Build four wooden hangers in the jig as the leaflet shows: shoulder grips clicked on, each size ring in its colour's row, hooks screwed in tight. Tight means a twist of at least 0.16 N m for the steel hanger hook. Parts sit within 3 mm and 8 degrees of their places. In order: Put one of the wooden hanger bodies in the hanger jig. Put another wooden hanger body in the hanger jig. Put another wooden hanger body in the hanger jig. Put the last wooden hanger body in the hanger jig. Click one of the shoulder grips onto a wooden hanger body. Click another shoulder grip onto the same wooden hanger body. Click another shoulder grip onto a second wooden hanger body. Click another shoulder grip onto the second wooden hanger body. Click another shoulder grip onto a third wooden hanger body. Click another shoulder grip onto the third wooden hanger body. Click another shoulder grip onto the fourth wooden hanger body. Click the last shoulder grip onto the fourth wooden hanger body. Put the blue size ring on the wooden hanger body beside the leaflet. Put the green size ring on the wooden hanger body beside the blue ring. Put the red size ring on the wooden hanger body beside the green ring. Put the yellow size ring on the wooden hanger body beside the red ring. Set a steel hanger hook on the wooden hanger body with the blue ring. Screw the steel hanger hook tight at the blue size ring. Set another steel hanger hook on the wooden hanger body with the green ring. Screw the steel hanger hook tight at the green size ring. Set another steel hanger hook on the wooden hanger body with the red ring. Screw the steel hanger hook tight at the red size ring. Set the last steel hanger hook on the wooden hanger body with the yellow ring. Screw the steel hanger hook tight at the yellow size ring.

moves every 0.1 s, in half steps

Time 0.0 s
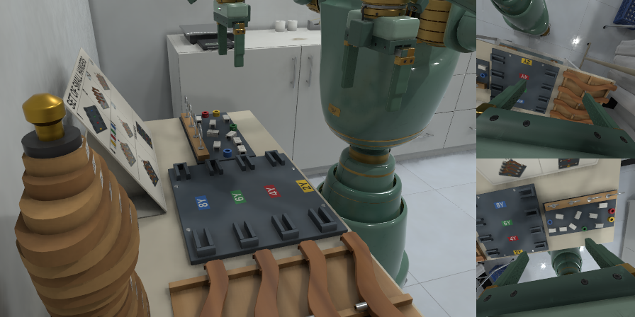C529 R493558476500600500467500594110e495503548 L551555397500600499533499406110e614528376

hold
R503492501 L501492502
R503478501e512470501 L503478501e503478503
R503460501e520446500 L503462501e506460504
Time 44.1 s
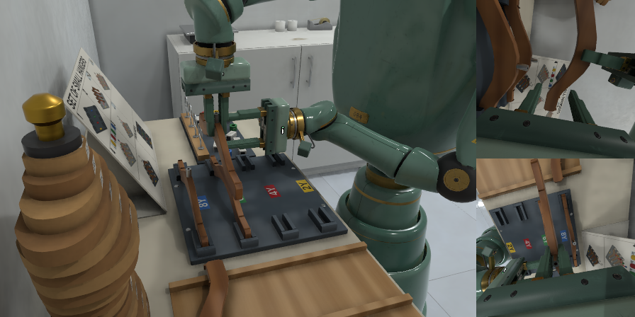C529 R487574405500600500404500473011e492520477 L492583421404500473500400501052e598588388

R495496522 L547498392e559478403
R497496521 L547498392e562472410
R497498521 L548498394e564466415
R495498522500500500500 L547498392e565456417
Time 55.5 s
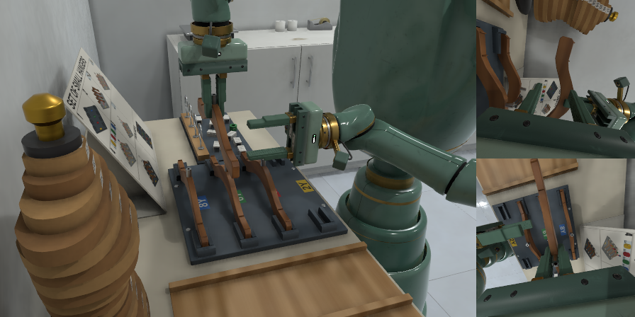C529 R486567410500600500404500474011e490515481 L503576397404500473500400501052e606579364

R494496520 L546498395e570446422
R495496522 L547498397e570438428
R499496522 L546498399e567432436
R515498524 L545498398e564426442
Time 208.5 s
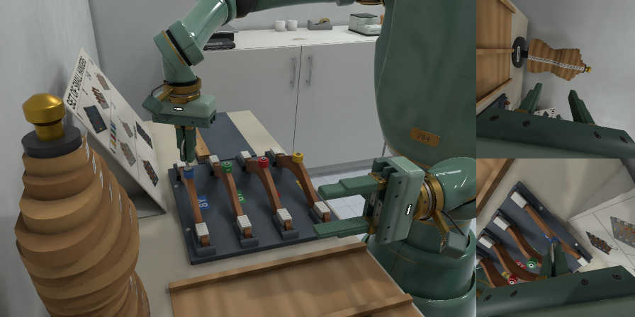C529 R472592412500600500405500530003e497522478 L523575346404500473500400501052e641569330

R500502496501570502500
R500502496501600502500
R501502497499612503500e497480495
R499502498499614503500
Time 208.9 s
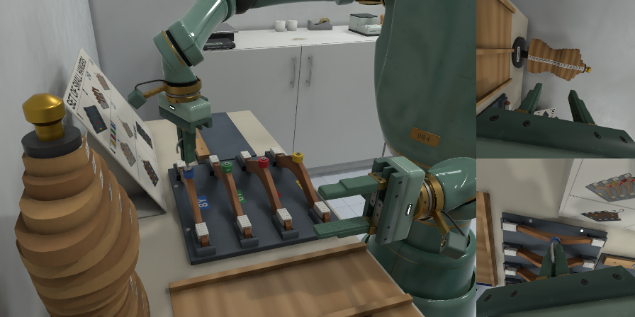C529 R472592412501600500445501584003e497520477 L523575345404500473500400501052e641569330

R499502498501616502500
R499502498501616502500
R497502499501616502500
R498502501501616502500
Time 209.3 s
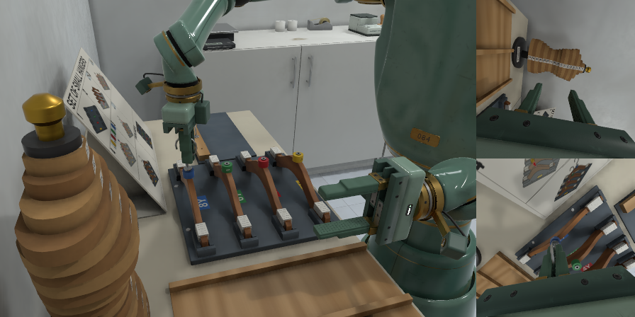C529 R472592411501600500530500595003e497516476 L523575345404500473500400501052e641569330

R499502503499616503500e499476494
R499502503499608503500
R499502503501566502500
R499502503500524500500
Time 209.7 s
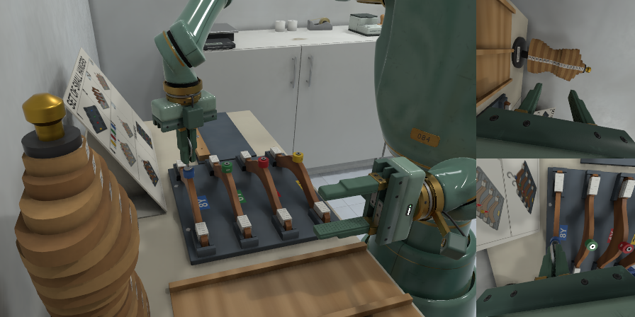C529 R472592411500600500586500551003e497512474 L523575345404500473500400501052e641569330

hold
R499502503
R501500502500500500500
hold
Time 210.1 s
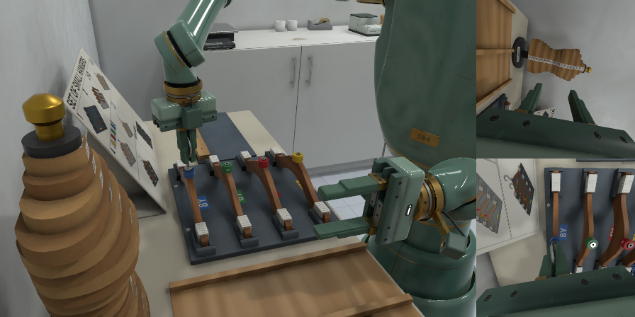C529 R472592411500600500587500549003e497512474 L523575345404500473500400501052e641569330

hold
hold
R501498502500500500500
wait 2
R500500500
R500500500500500500540
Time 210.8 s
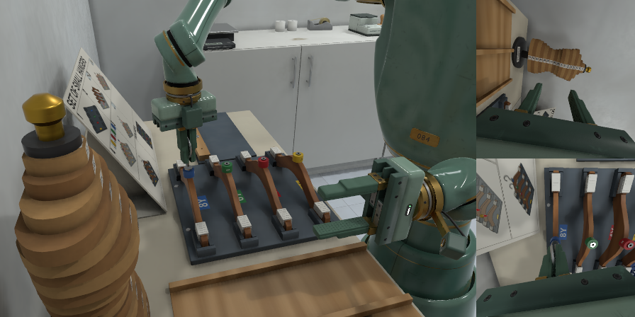C529 R472592411500600500587500549003e497512475 L523575345404500473500400501052e641569330

R501500502500496500540
R501500502500488500538
R500500500500472500500
R500500500500452500500
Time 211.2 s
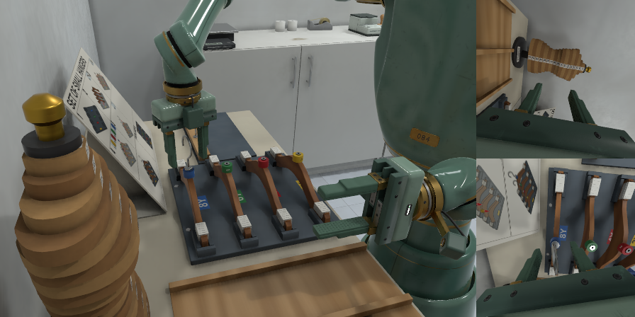C529 R472592412500600500581500558056e497512475 L523575345404500473500400501052e641569330

R500500500500428500500
R501500502500406500500
R500498500500394500500
R500500500500392500500
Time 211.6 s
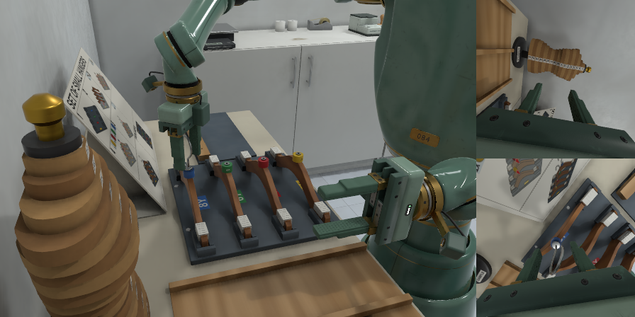C529 R472592411500600500527500596056e497516476 L523575345404500473500400501052e641569330

R500500500500390500500
R501500502500392500500
R503498501500392500500e500510504
R502498499502390499500
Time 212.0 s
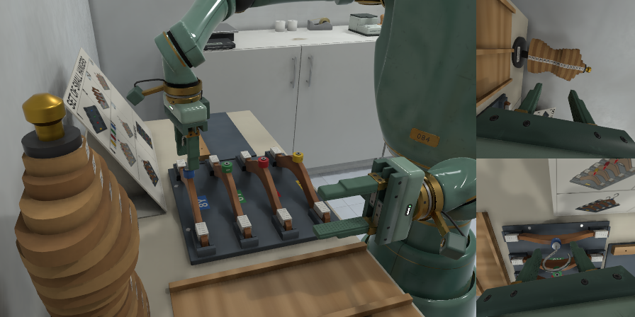C529 R472592412500600500447500585056e497520478 L523575345404500473500400501052e641569330

R500500500502390499500
R500500500500392500500
R500498500500390500500
R503500501500390500500
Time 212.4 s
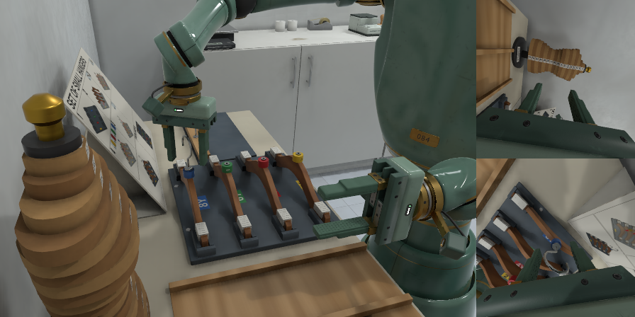C529 R472592411500600500401500517056e497523478 L523575345404500473500400501052e641569330

R501500502500390500500
R500498500500392500500e502510499
R500500500500392500500
R500500500500390500500
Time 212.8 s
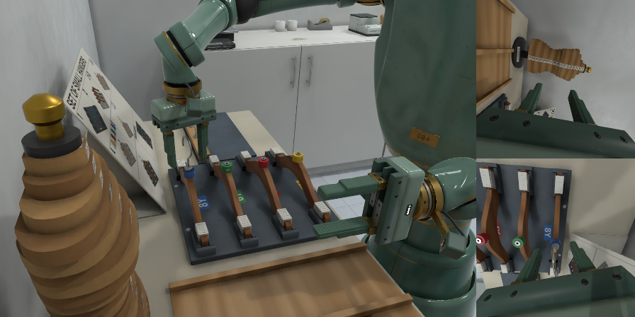C529 R472592411500600500422500437056e498526478 L523575345404500473500400501052e641569330

R501500502500392500500
R502498499500392500500
R502500499500390500500
R500498500500392500500e500506500
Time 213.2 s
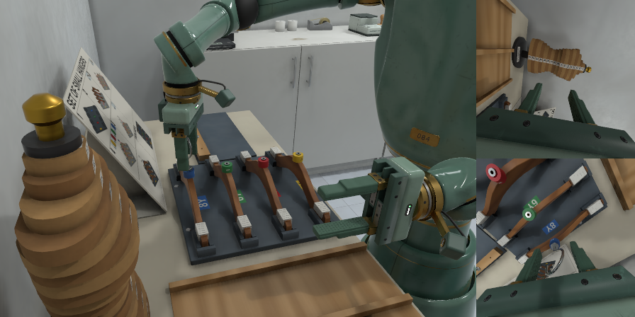C529 R472592411500600500494500400056e498530478 L523575345404500473500400501052e641569330

R501500502500392500500
R500498500500392500500
R500500500500390500500
R502500499500390500460
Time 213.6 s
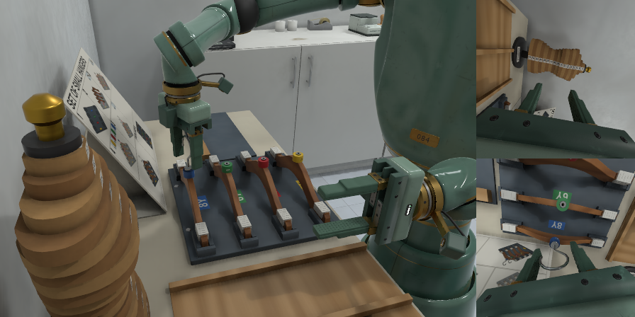C529 R472592411500600500571500429056e499532478 L523575345404500473500400501052e641569330

R503500501500390500460
R501498502500390500460
R499500503500422500480
R500500500500466500500
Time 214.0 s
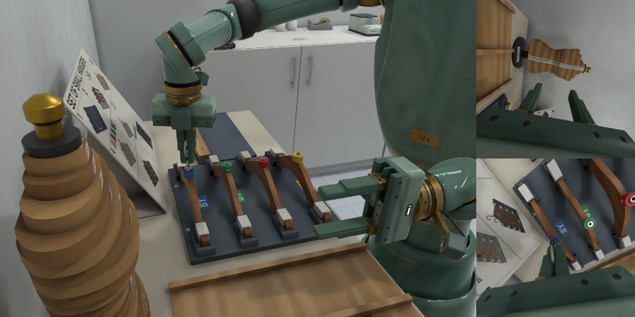C529 R472592412500600500600500496003e499535478 L523575345404500473500400501052e641569330

hold
hold
R500500500500546500500
R501500502500590500500e496484502
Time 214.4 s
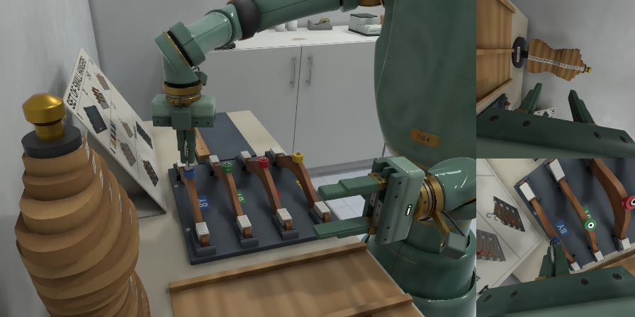C529 R472592411500600500600500495003e499535478 L523575345404500473500400501052e641569330

R501500502498604501500
R501502502500604500500
R502502499500606500500
R502502499500606500500
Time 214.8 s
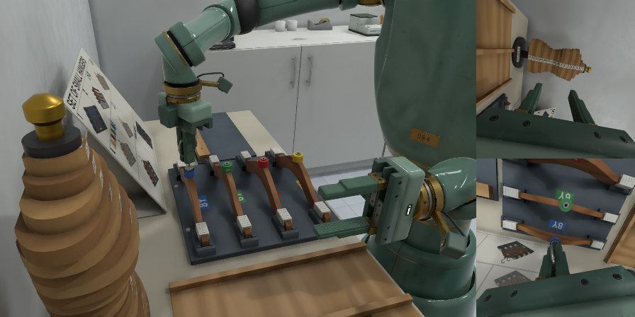C529 R472592412499600500559500419003e498532479 L523575345404500473500400501052e641569330

R502502499500604500500
R502502499500606500500
R502502499500606500500
R502502499500604500500e496482495
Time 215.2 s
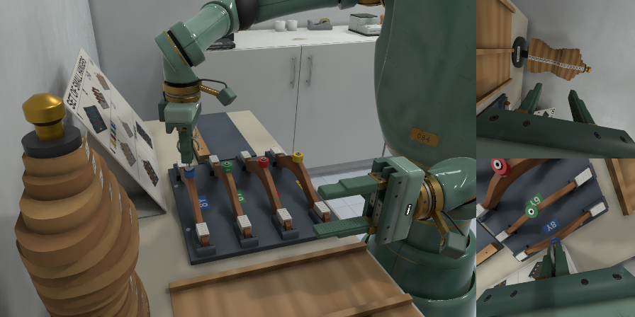C529 R472592412499600499482499402003e498530479 L523575346404500473500400501052e641569330

R504502498500604500500
R503502497502600499500
R503502497502584499500
R503502497500564500500
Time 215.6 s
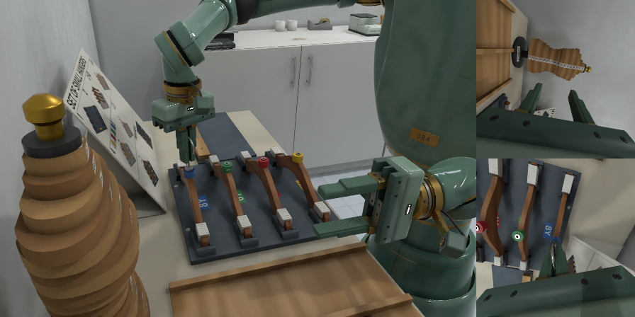C529 R472592412500600500421500439003e497526479 L523575346404500473500400501052e641569330

R503502497500548500500
R502502495500540500500
R502502495501534502500
R502502495501526502500
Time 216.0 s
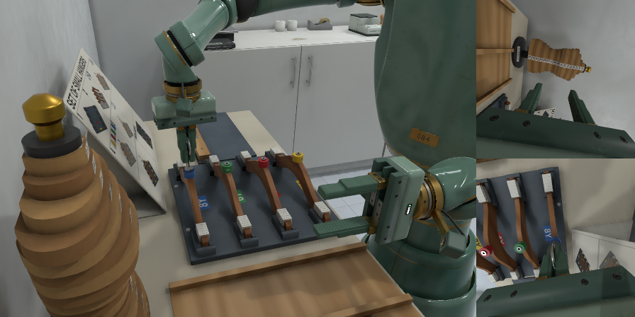C529 R472592412500600500406500467003e497525479 L523575346404500473500400501052e641569330

R500502496500516500500
hold
hold
R502502495
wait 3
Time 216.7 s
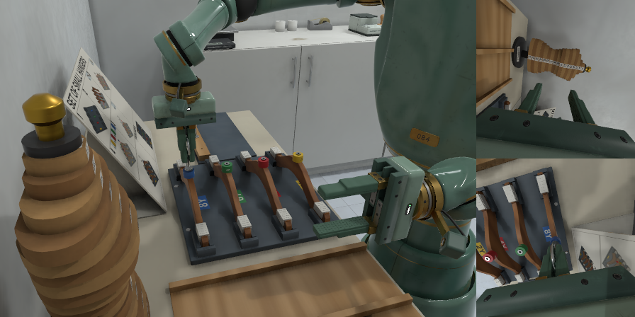C529 R472592412500600500404500474003e497525479 L523575346404500473500400501052e641569330

R501502497501500502527
R501500497
R500498500
hold
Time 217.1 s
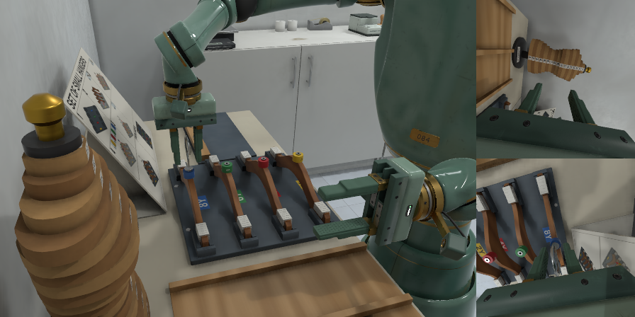C529 R472592412500600500404500474030e497525478 L523575345404500473500400501052e641569330

R500494504
R501486502
R502466499
R502446499
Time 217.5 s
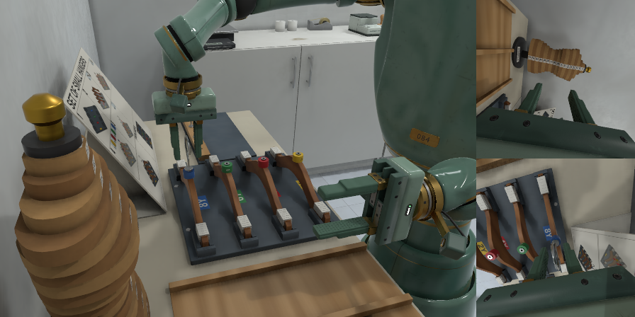C529 R472589412499600500404499474030e497523479 L523575345404500473500400501052e641569330

R501434506
R500436520
R497456552
R495480586
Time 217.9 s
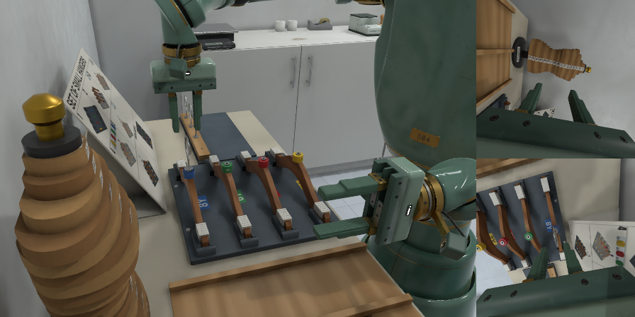C529 R472576418499600500404499474030e496517486 L523575345404500473500400501052e641569330

R493502604
R495518613
R495526614
R494526615
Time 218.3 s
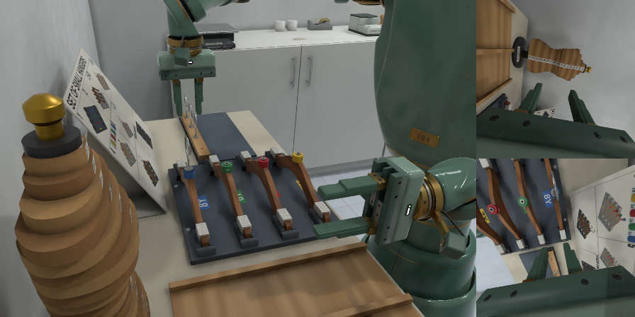C529 R471578438499600500404499474030e500518508 L523575345404500473500400501052e641569330

R493526613
R493526613
R493526613
R493526613500498500500
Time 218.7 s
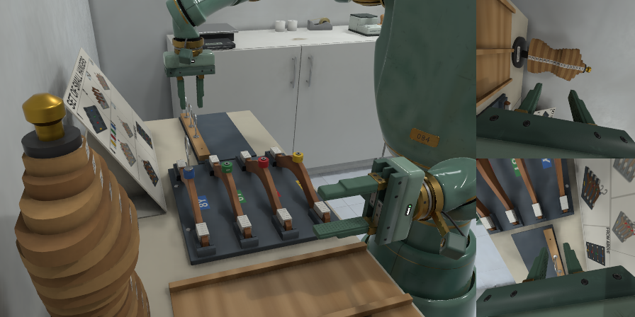C529 R469585467499600500404499473030e510519526 L523575345404500473500400501052e641569330

R494526611
R494526602
R496528572
R499530540
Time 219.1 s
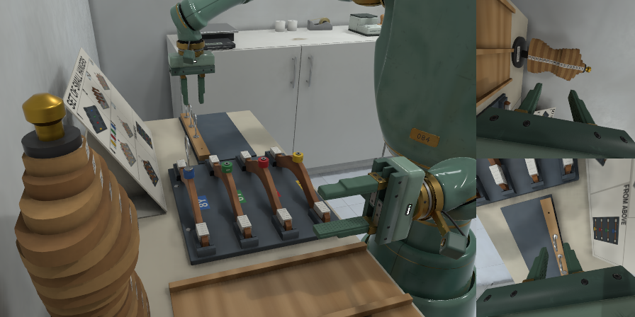C529 R468591488499600499404499473030e518517537 L523575346404500473500400501052e641569330

R499526516
R500518504
hold
hold
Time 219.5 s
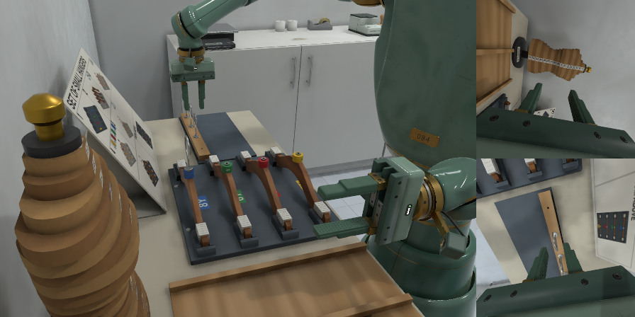C529 R467595490499600500404499473030e518518537 L523575345404500473500400501052e641569330

hold
R500500500
hold
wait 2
R502510499
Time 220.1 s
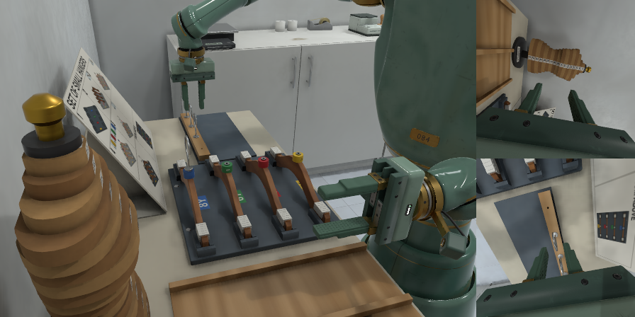C529 R467595490499600500404499473030e518518537 L523575345404500473500400501052e641569330

R502524499
R502540499499500498500
R502552499
R500554500
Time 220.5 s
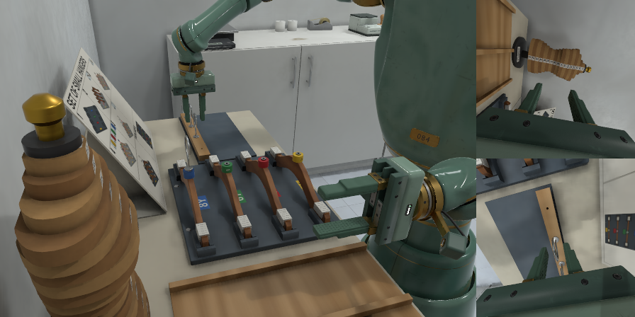C529 R468605490500600500404500473030e517520535 L523575345404500473500400501052e641569330

R500546500e490506487
R500530500
R500514500
R503508501
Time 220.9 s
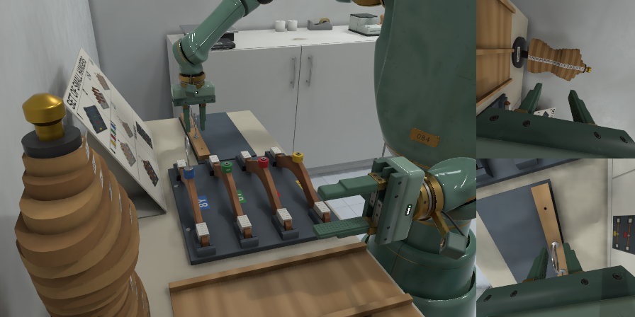C529 R467611490500600500404500473030e515522532 L523575345404500473500400501052e641569330

hold
hold
R500498500500500500470
hold
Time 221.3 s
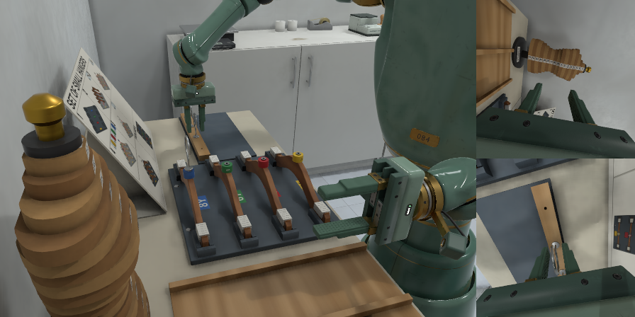C529 R467612490500600500404500473009e515522532 L523575345404500473500400501052e641569330

hold
hold
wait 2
R502490499
R501480497
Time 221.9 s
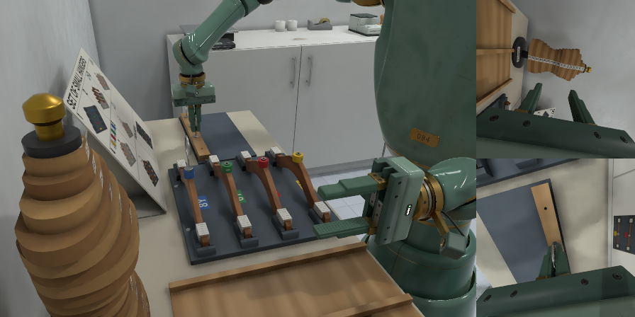C529 R467611490500600500404500473003e515522533 L523575345404500473500400501052e641569330

R505470491
R509462476
R518460448500502500500
R527462419500504500500
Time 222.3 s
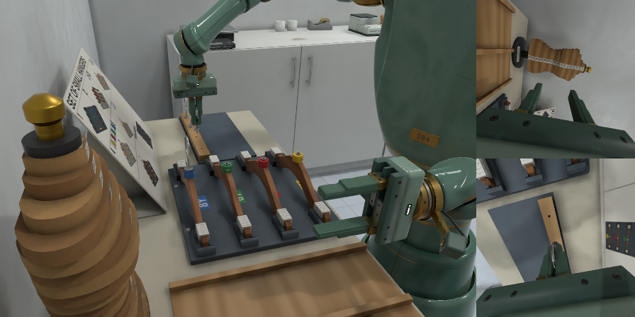C529 R470603483500600499404499473003e515520533 L523575345404500473500400501052e641569330

R533462403500504500500
R536462396500504500500
R534462396500506500500
R535464398
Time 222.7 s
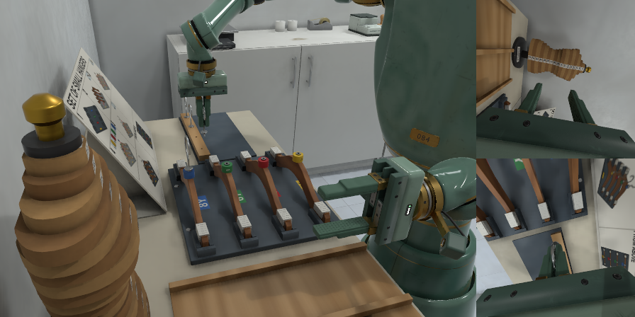C529 R477595461499600500403499477003e508521524 L523575345404500473500400501052e641569330

R535462398499504498500e464494431
R535462398500506500500e465486428
R535464398500506500500
R533464399500504500500
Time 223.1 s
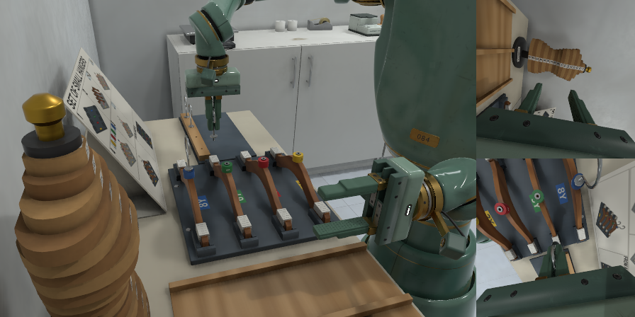C529 R484587438499600500402499481003e500519507 L523576345404500473500400501052e641569330

R532464402500504500500
R531470411499504498500
R523490439
R513508466498502501500
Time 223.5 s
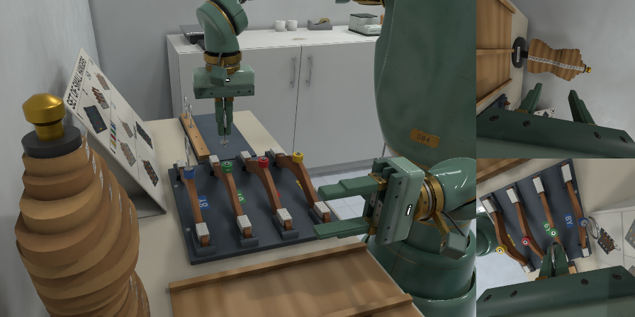C529 R490581419500600500401500483003e497517491 L523575345404500473500400501052e641569330

R505516487
R502516499
R501508502
hold
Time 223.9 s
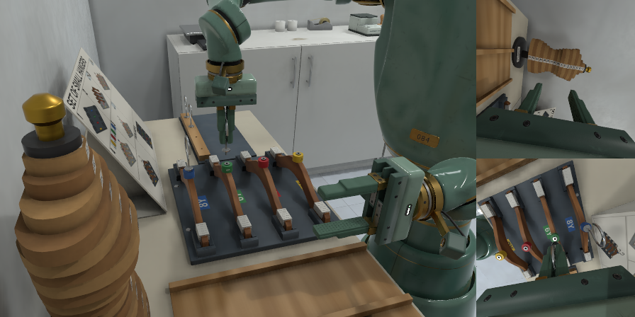C529 R491585418500600500401500484003e497519489 L523575345404500473500400501052e641569330

hold
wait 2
R502504499
R502510499
R501516497
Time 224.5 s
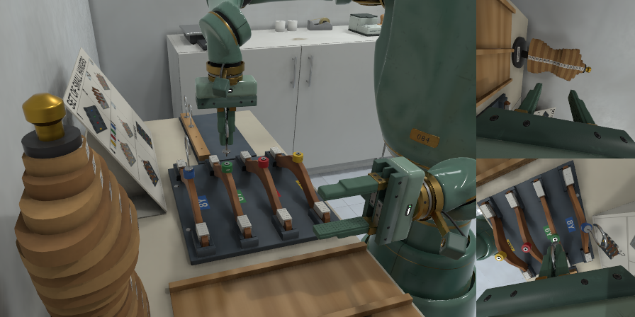C529 R491586418500600500401500484003e497519489 L523575345404500473500400501052e641569330

R501518497
R502516499
R503512501
R501512502
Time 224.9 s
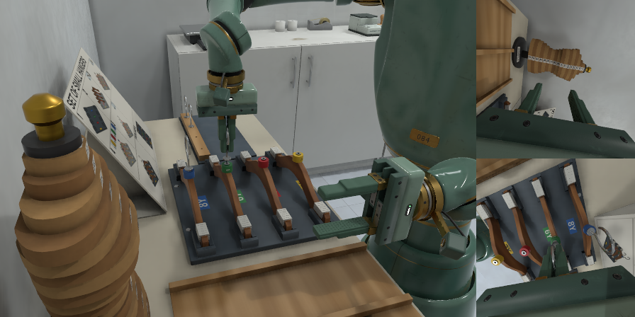C529 R491589417500600500401500484003e497521488 L523575345404500473500400501052e641569330

R500512500
R500510500
R500508500
hold
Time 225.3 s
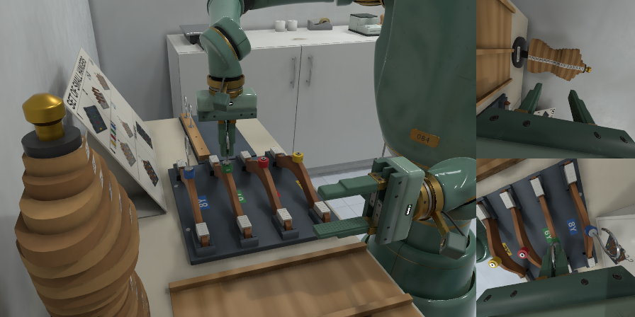C529 R491591417500600500401500484003e497522488 L523575345404500473500400501052e641569330

R500504500500500500500
hold
hold
R500506500500548500500
R500506500500594500500
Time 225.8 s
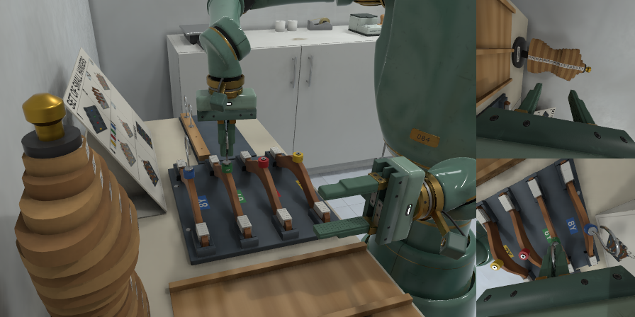C529 R491591417500600500400500499003e497522488 L523575345404500473500400501052e641569330

R500506500500608500500
R500506500500612500500
R500504500500612500500
R501504502500612500500
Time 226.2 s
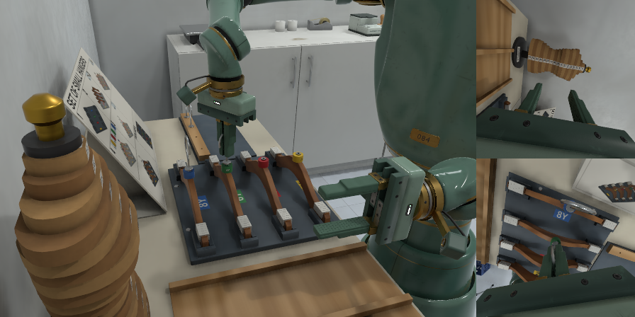C529 R491591417500600500425500566003e497519487 L523575345404500473500400501052e641569330

R501502502500610500500
R501502502500612500500
R501502502500610500500e499478489
R501502502500612500500
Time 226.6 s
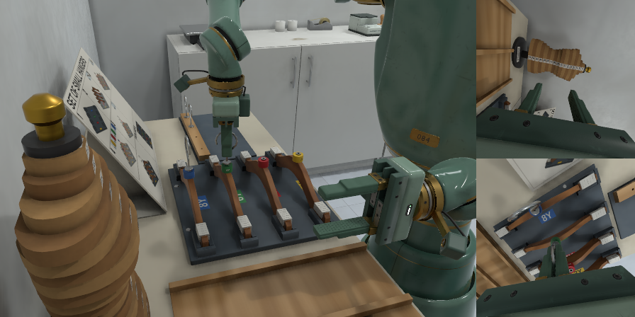C529 R491591417500600500510500600003e496515486 L523575345404500473500400501052e641569330

R501502502500612500500
R499502503500604500500
R499502503500564500500
hold
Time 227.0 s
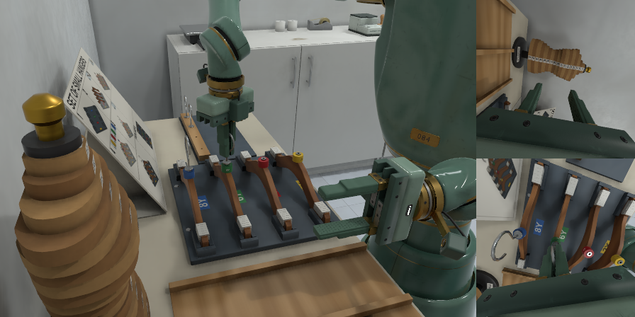C529 R491591417500600500572500570003e496512485 L523575345404500473500400501052e641569330

hold
R501502502500500500500
hold
R501502502500498500540
R501502502500494500540
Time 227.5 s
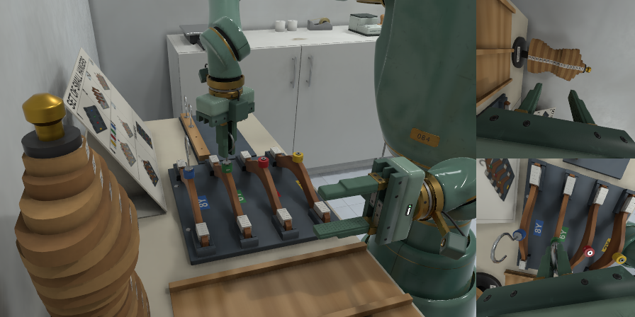C529 R491592417500600500572500569024e496511485 L523575345404500473500400501052e641569330

R501500502500484500540
R500498500500464500517
R502498499500442500500
R502498499500418500500
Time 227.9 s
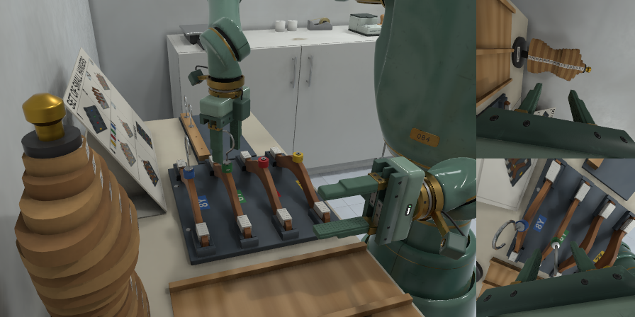C529 R491592417500600500552500586056e496513485 L523575345404500473500400501052e641569330

R501500502500400500500
R501500502500394500500
R500500500500392500500
R500500500500390500500
